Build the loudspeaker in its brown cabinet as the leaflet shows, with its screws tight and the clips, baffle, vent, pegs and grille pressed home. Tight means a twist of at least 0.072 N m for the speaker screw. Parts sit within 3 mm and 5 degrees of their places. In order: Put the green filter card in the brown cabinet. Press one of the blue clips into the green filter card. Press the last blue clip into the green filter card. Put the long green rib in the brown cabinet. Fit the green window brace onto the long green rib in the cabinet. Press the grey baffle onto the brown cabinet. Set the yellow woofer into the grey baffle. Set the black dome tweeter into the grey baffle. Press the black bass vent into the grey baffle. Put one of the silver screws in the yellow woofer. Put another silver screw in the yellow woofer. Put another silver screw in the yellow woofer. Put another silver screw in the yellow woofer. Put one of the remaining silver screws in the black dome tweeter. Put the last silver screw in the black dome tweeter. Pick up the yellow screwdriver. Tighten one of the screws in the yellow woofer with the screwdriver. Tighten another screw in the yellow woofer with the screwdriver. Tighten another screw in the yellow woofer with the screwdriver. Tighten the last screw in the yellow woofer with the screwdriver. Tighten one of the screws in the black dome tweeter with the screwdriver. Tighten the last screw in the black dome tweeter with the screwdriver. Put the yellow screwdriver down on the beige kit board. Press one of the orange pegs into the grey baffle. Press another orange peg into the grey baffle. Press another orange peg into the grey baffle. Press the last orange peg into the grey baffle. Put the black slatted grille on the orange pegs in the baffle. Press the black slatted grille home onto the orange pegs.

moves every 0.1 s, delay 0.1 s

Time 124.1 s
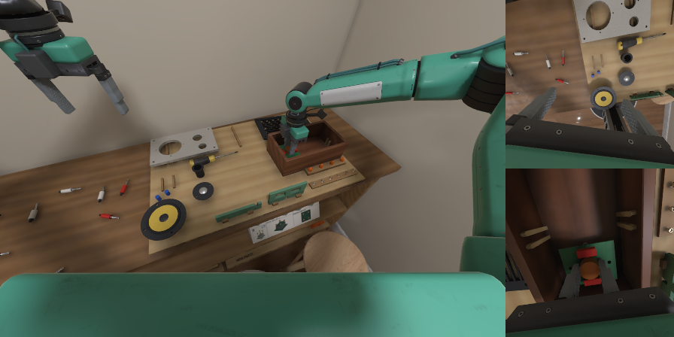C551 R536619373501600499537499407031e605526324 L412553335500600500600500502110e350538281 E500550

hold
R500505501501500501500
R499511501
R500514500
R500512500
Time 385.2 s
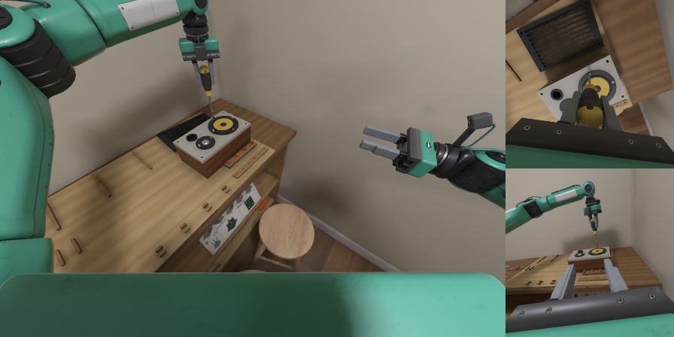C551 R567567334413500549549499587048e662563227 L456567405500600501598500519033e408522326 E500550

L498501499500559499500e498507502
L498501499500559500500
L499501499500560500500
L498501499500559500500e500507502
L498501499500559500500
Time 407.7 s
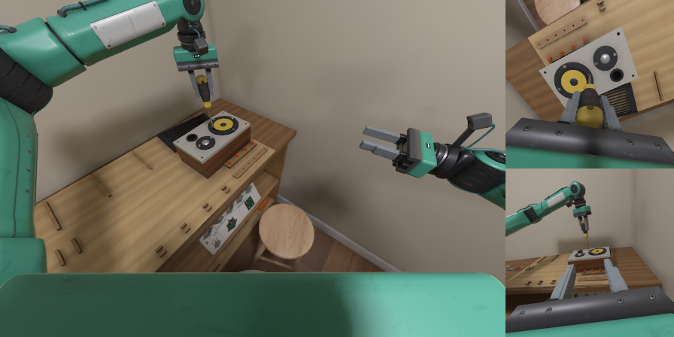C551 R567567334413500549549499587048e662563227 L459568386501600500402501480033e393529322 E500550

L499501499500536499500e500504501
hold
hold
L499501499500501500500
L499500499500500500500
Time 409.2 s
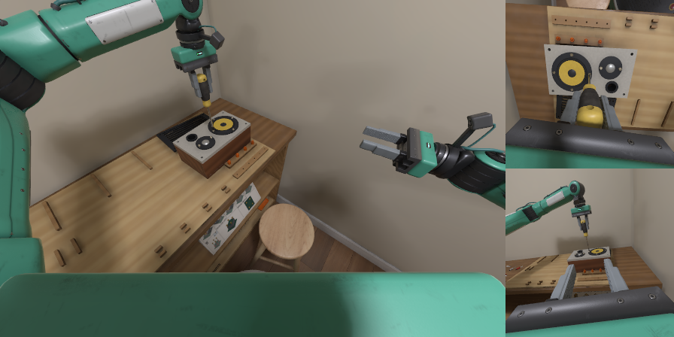C551 R567567334413500549549499587048e662563227 L459567386502600501439502421033e393526321 E500550

L499499499499444500500
L499498499500444500500e503491498
L500500498500444500500
L500498498500444500500e503491498
L500499499500444500500
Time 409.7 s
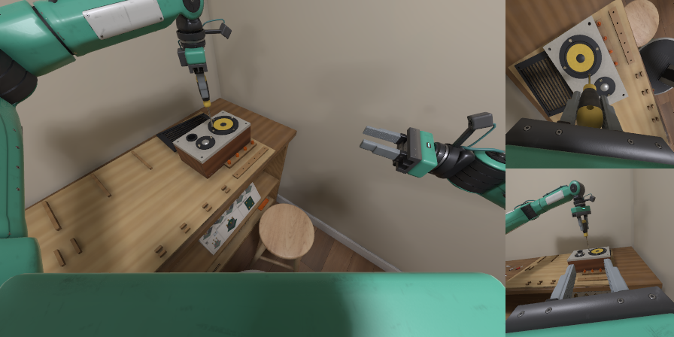C551 R567567334413500549549499587048e662563227 L459566386501600501535500406033e394523320 E500550

L499499500500443500500e504491498
L499499499500443500500
L499498499500444500500e504491498
L500499499500444499500
L499499499500444499500e504491498
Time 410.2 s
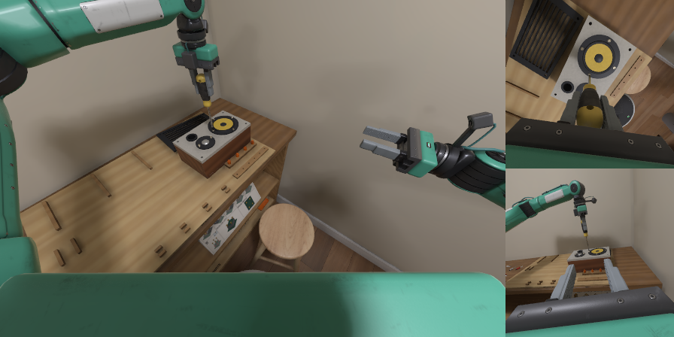C551 R567567334413500549549499587048e662563227 L459566386501600501596499471033e395518319 E500550

L499501499500444500500
L499500500500444500500e506490498
L499501500500444500500
L498501500500444500500e505490498
L498501499500444500500
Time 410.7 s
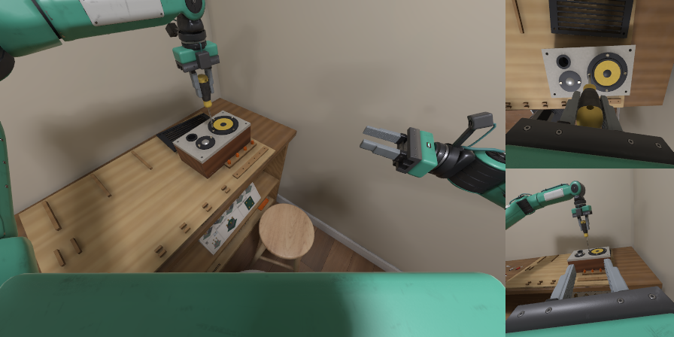C551 R567567334413500549549499587048e662563227 L459567386501600500568499573033e397513317 E500550

L498502499500451500500
L499502499500489500500e503499500
L500501499500531500500
L500501499500553500500e498512505
L499501498500558499500
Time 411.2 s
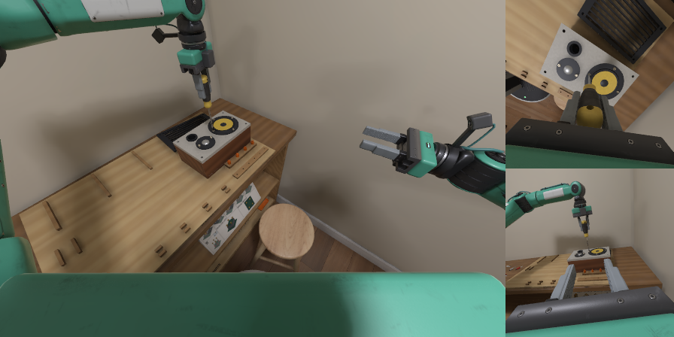C551 R567567334413500549549499587048e662563227 L459567386501600500534499594033e398511317 E500550

L499501498500559499500e495512504
L499501498500559499500
L499501498500559499500e497512504
L499501498500559499500
L499501498500559500500e498512504
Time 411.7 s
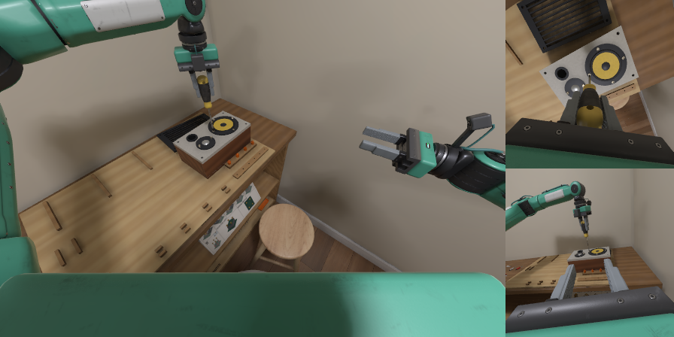C551 R567567334413500549549499587048e662563227 L459568386501600500596499528033e395517318 E500550

L499501499500559500500
L498501499500559499500e498510503
L498501499500559499500
L498501498501559499500
L499501499501559500500e499511504
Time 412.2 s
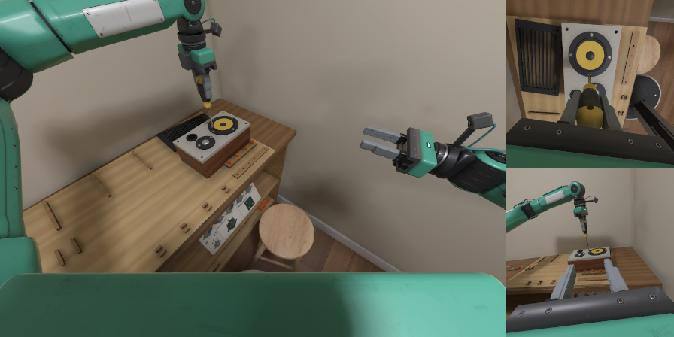C551 R567567334413500549549499587048e662563227 L459567386501600500565499424033e394522320 E500550

L498501499500558499500
L498501499500558499500e500507503
L498501499500559499500
L499501499500559500500
L499501500500559500500e501509503
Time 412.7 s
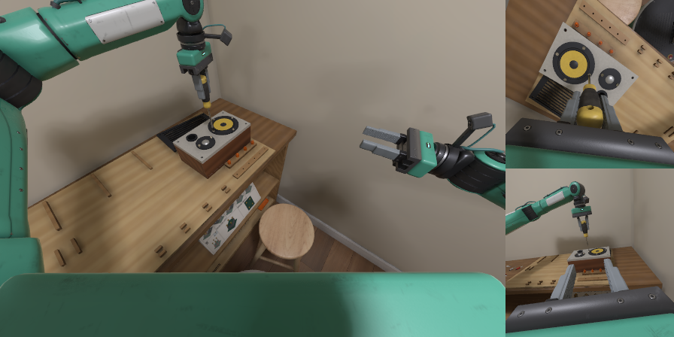C551 R567567334413500549549499587048e662563227 L459568386501600501468501405033e393526321 E500550

L499501500500559499500
L499501499500559499500e500507502
L499501499501559499500
L499501499500559499500e501507503
L499501500500555499500
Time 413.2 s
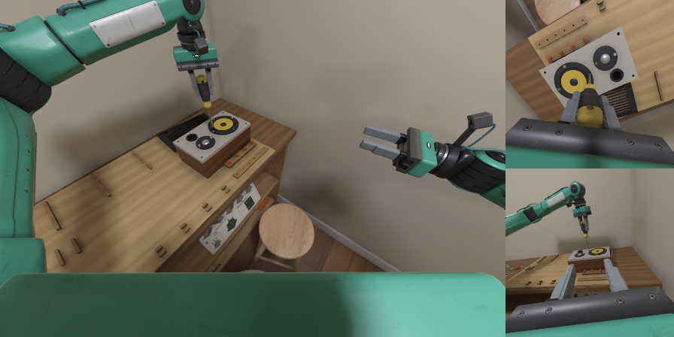C551 R567567334413500549549499587048e662563227 L459568386501600501402501481033e393529322 E500550

L499501500500535499500
L499501499500514499500
hold
hold
L499498499500494500500
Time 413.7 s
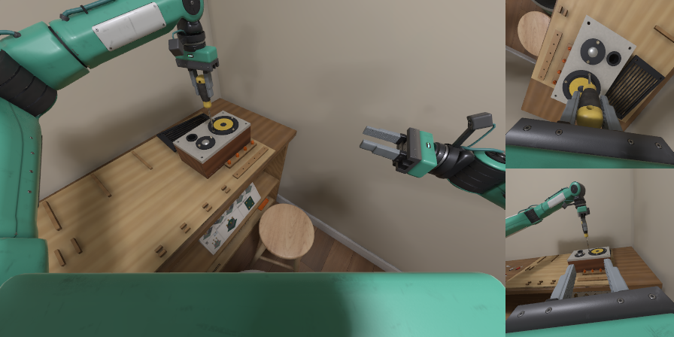C551 R567567334413500549549499587048e662563227 L459568386501600500405501532033e393531323 E500550

L499496499500485500500
L499496499500468500500e502493499
L499497498500453500500e501492498
L499498497500446500500
L498499498500444500500
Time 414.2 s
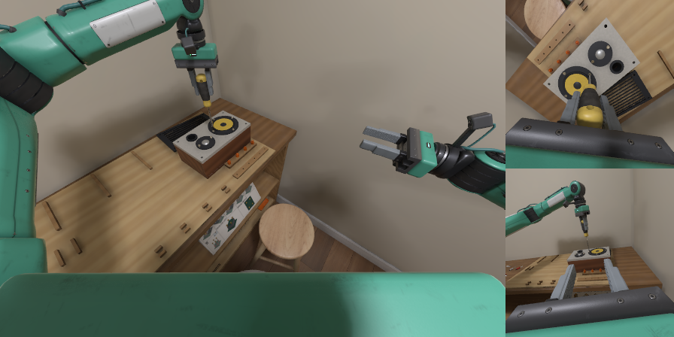C551 R567567334413500549549499587048e662563226 L459567386501600500401501489033e393529322 E500550

L499498499500444500500e501493498
L499498498500444500500
L500498498500444500500e502492498
L499500498500444500500
L499499499500444500500e503493499
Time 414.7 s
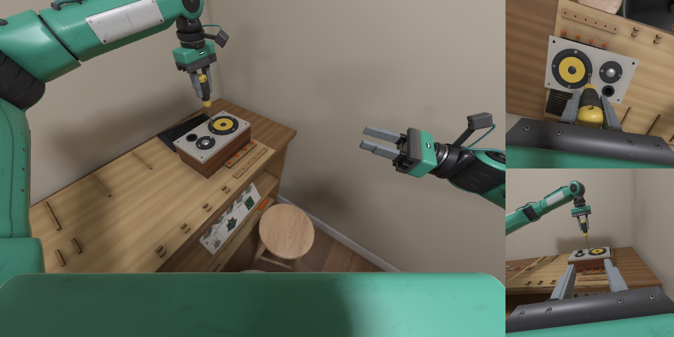C551 R567567334413500549549499587048e662563227 L459567386501600501456501410033e393526321 E500550

L499499499499444500500
L500499499499443500500e504492499
L500499498500443500500
L500499498500444500500e503491498
L499499499500444500500
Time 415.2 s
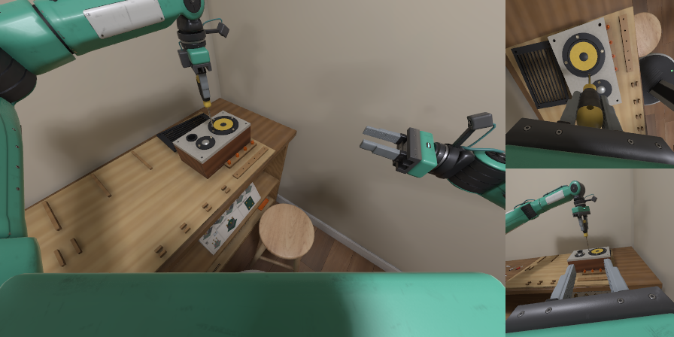C551 R567567334413500549549499587048e662563226 L459567386501600500554500416033e394522320 E500550

L499498500500444500500e504491498
L499499499500444500500
L500499499500444500500e504491498
L500499499500444500500
L499500500500444500500e505491498
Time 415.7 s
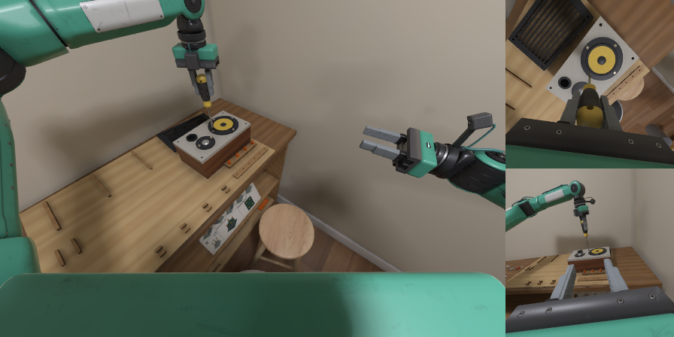C551 R567567334413500549549499587048e662563227 L459567386501600500600499501033e395517318 E500550

L499501500500444500500
L498500499500444500500e504491497
L498501499500444500500
L498501499500443500500e505490497
L499502499500451500500
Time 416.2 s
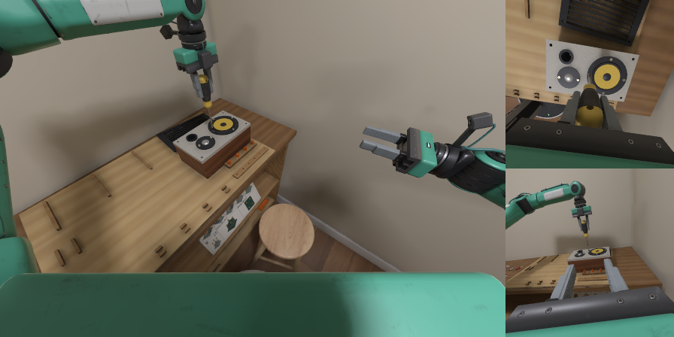C551 R567567334413500549549499587048e662563227 L459567386501600500560499580033e397512317 E500550

L499502499500490500500
L500501499500531500500e499507503
L499501499500553500500
L499501499500558499500e496513505
L499501498500559499500
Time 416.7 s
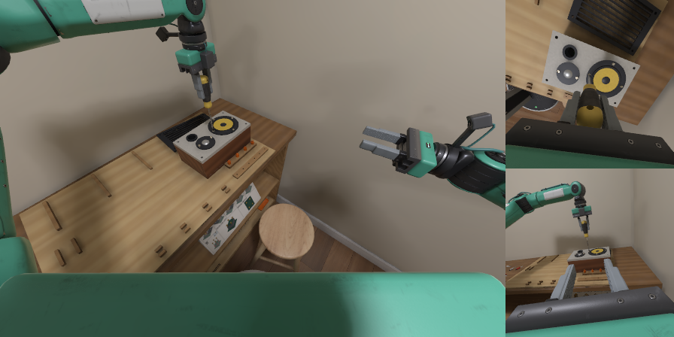C551 R567567334413500549549499587048e662563227 L459568386501600500552499585033e397512317 E500550

L499501498501559499500e496512504
L499501498500559499500
L499501499500559499500e498512504
L499501499500559500500
L499501498501559500500e498511504
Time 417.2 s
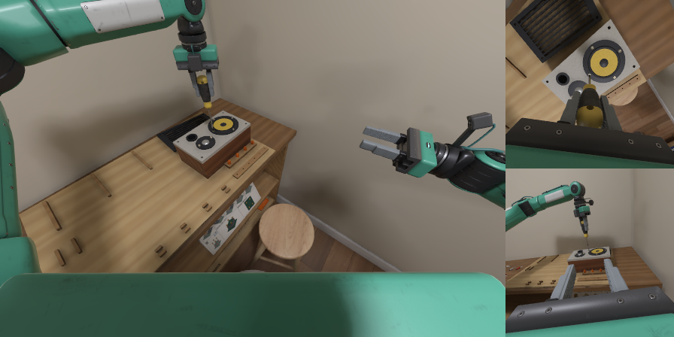C551 R567567334413500549549499587048e662563227 L459568386501600500600499508033e395518319 E500550

L498501498501559499500
L498501499500559499500e498511504
L498501499500559499500
L499501499500559500500e499509503
L499501499500559499500
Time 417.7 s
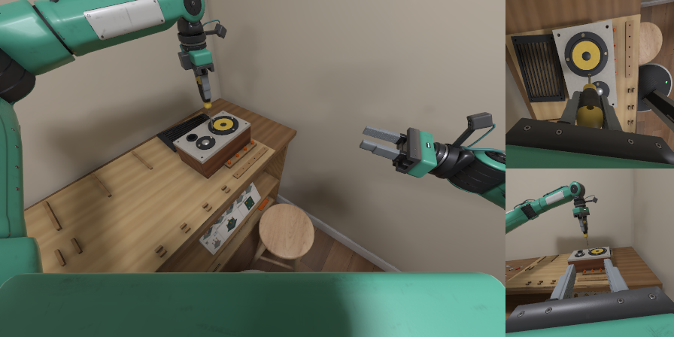C551 R567567334413500549549499587048e662563227 L459568386501600501549500413033e394523320 E500550

L498501499500559499500e499510503
L498501500500559499500
L498501499500559499500e500509503
L499501499500559500500
L499501499500559499500e500509503
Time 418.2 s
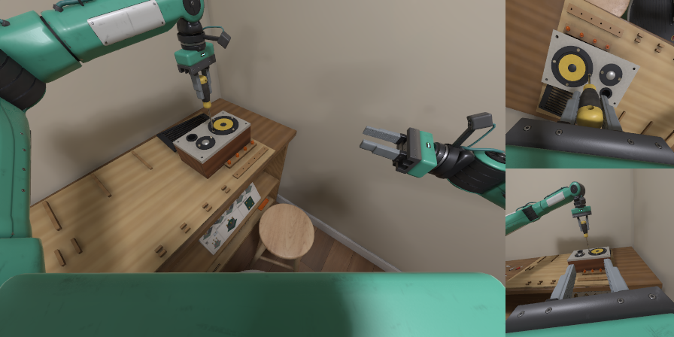C551 R567567334413500549549499587048e662563227 L459568386501600500449501414033e393527321 E500550

L499501500500559499500
L499501500500559499500e501508503
L499501500500559499500
L499501499501555499500e500507502
L499501499501536499500
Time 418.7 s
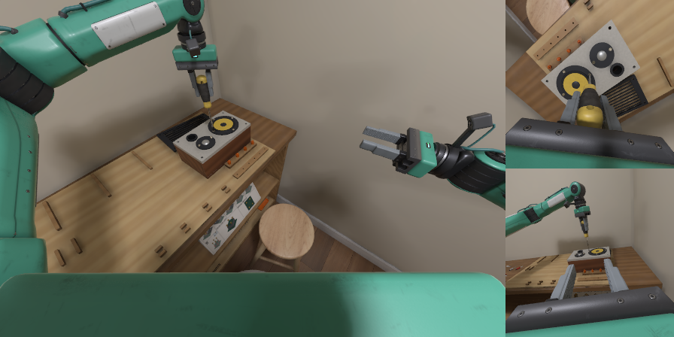C551 R567567334413500549549499587048e662563227 L459568386501600500400501501033e393530323 E500550

L499501499500515499500
hold
hold
L499498499500494500500
L499496499500485500500
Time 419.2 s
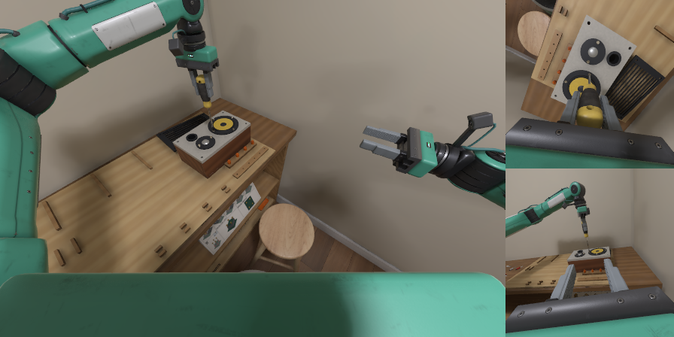C551 R567567334413500549549499587048e662563227 L459568386501600500405501531033e393531323 E500550

L499496499500468500500
L499497498500454500500e501494499
L499498498500446500500
L498499498500444500500e500493498
L498499498500444500500
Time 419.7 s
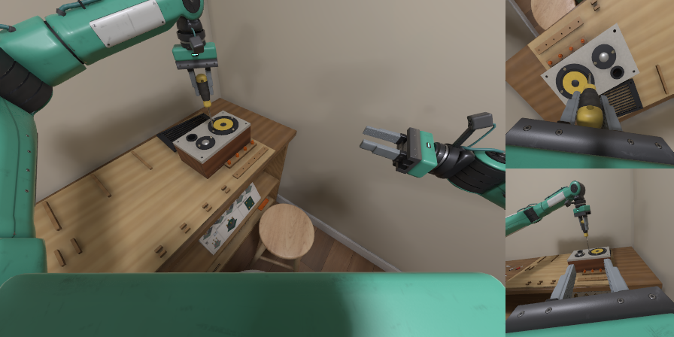C551 R567567334413500549549499587048e662563226 L459567386501600500402501480033e393529322 E500550

L499498498500444500500e501493498
L500499498500444500500
L500499498500444500500e502492498
L499499498500444500500
L499498499500443500500
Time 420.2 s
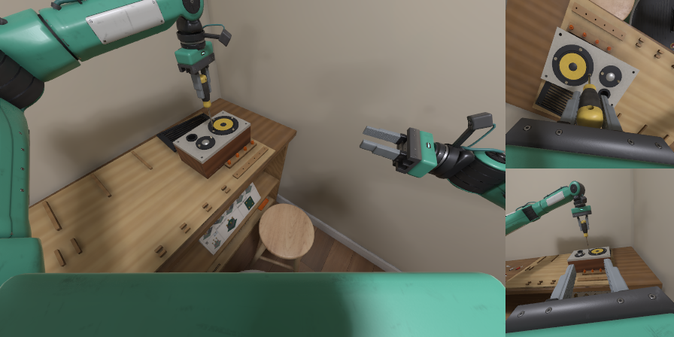C551 R567567334413500549549499587048e662563227 L459567386501600501475501403033e393525321 E500550

L499499499499443500500e503494499
L500499499500444500500
L500499499500444500500e504490498
L500499499500444500500
L499499499500444500500e503492498
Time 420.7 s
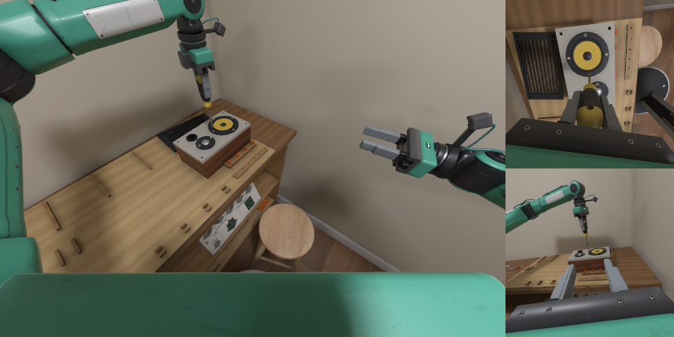C551 R567567334413500549549499587048e662563227 L459567386501600501569500428033e394521320 E500550

L499499499500444499500
L499499500500444499500e504491498
L499499499500443500500
L500499499500444500500e506490498
L500500499500444500500
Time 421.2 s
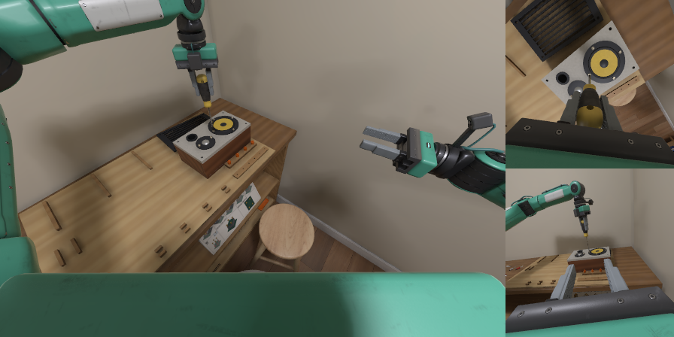C551 R567567334413500549549499587048e662563227 L459567386502600501599498511033e395516318 E500550

L498501500500444500500e505491498
L498502500500444500500
L498501500500444500500e505490497
L499502499500451500500
L499502499500488500500
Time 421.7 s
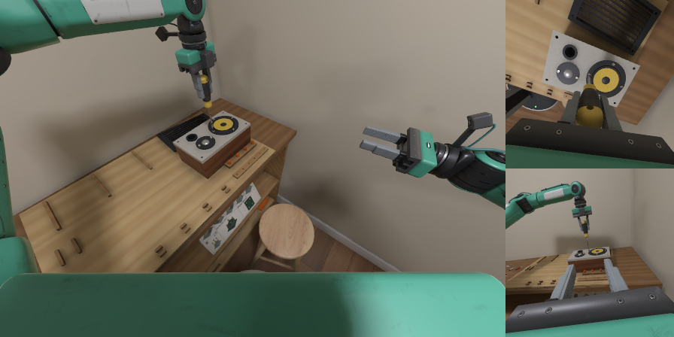C551 R567567334413500549549499587048e662563227 L459568386501600500533499594033e398511317 E500550

L499501499500528500500e499507503
L499501499500550499500
L499501498500555499500e496512504
L499501498501556499500
L499501498501555500500e497511504
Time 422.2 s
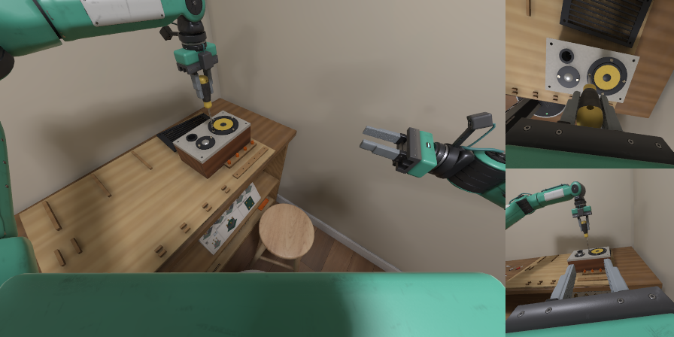C551 R567567334413500549549499587048e662563227 L459568386501600500566499575033e397513317 E500550

L499501499500555500500
L499501499500556500500e499511505
L499501499500556499500
L499501498500556499500e497510503
L499501498501555499500
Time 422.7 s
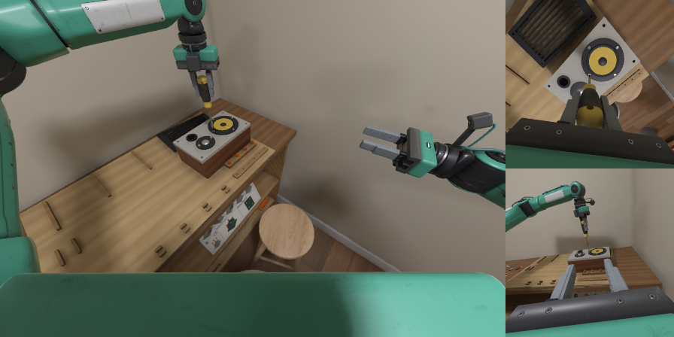C551 R567567334413500549549499587048e662563227 L459568386501600500599499487033e395519319 E500550

L499501498501555499500
L498501499500556499500e499509503
L498501499500556499500
L499501499500555500500
L499501499500552500500e499510503
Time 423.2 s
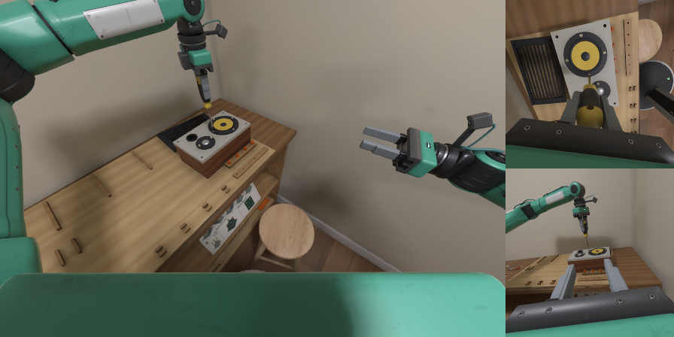C551 R567567334413500549549499587048e662563227 L459568386501600501545500411033e394522320 E500550

L499501499500535499500
hold
hold
L499501499
hold
L499499499500497499500
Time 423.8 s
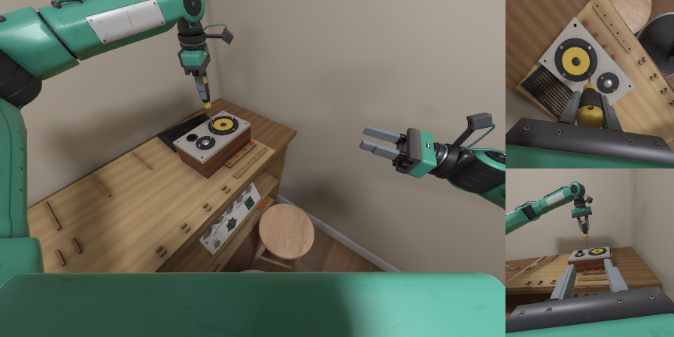C551 R567567334413500549549499587048e662563227 L459568386501600501499501400033e393525321 E500550

L499496499500493499500
L499491498500494500500
L499487496500496500500
L499490490500493500500
L498494484501488500500
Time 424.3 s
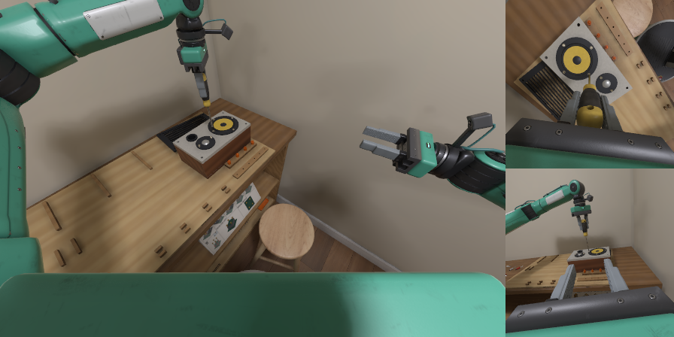C551 R567567334413500549549499587048e662563226 L459565385501600500507500400033e394524320 E500550

L497497480500485500500e490494492
L497498480500485500500
L498498484500488500500
L499498489500488500500
L499499494499474500500
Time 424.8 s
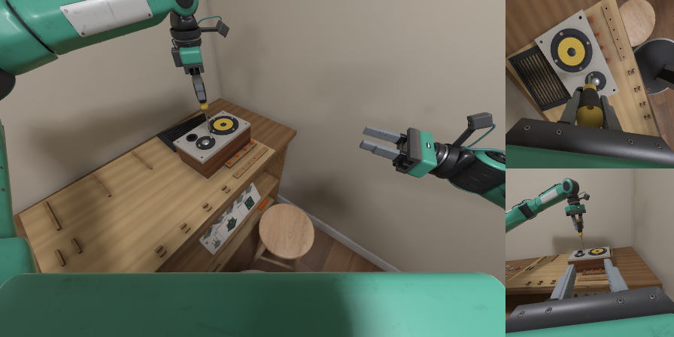C551 R567567334413500549549499587048e662563227 L459564377501600501530501405033e389521317 E500550

L499500497499458500500e502493498
L499499499500450500500
L500498499501449500500e503490497
L500499499500448500500
L499499499500448500500e504490497
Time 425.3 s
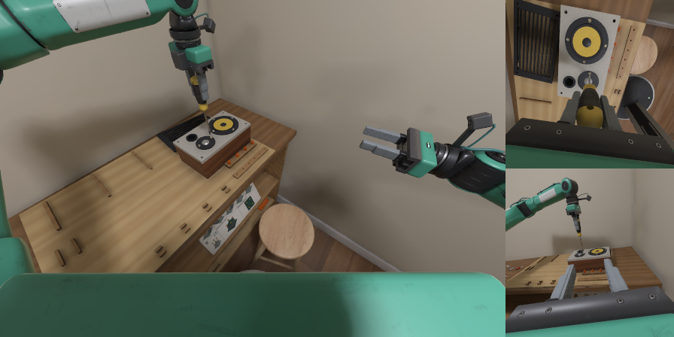C551 R567567334413500549549499587048e662563227 L459564376501600501585499447033e389517315 E500550

L499499500500448500500
L499499500500449499500e504489497
L499499500500448500500
L499499499500448500500
L499499499501448500500e504490496
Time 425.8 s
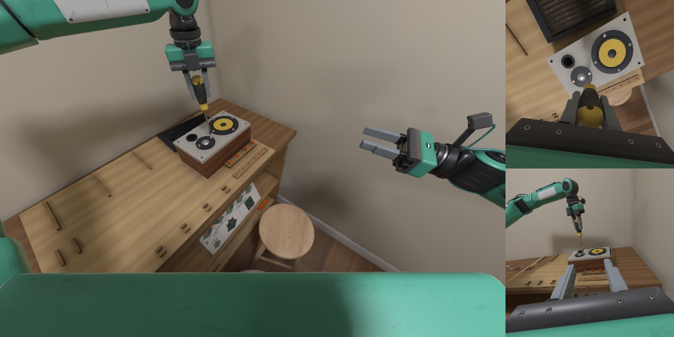C551 R567567334413500549549499587048e662563227 L459564376501600500593499537033e391512313 E500550

L498499499501452500500
L499498499500469500500
L499499499
L499499499500498500500
hold
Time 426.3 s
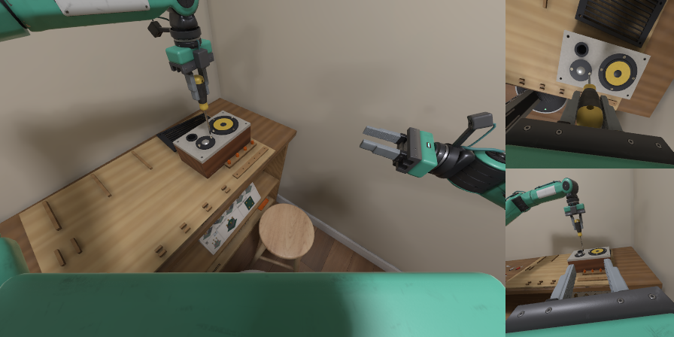C551 R567567334413500549549499587048e662563227 L459564376501600500551499586033e392508312 E500550

L499499499
hold
L499502499
L499506499
L499508499
L499507499500504500500
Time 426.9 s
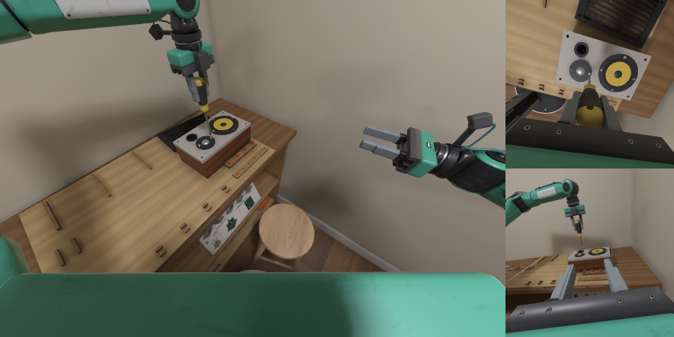C551 R567567334413500549549499587048e662563227 L459565376501600500551499586033e392509312 E500550

L499504498500523500500e498505502
L499501498501544500500e497508503
L499500498500555499500
L499500499500557500500e496514505
L499500499500558500500
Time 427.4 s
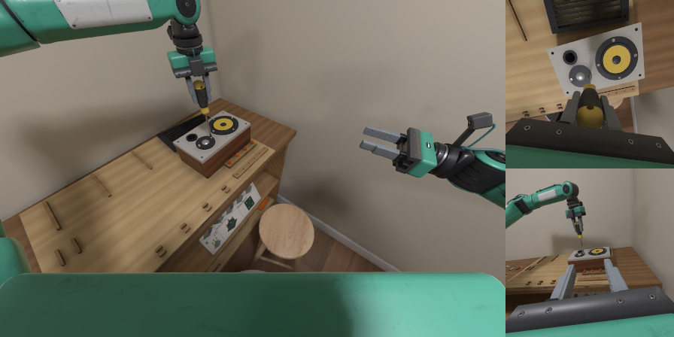C551 R567567334413500549549499587048e662563227 L459567376501600501592499539033e390512313 E500550

L499500498500558500500e497511504
L499500498500557500500
L499500498500557500500e498511504
L498500498500557500500
L498500499500558499500e497511503
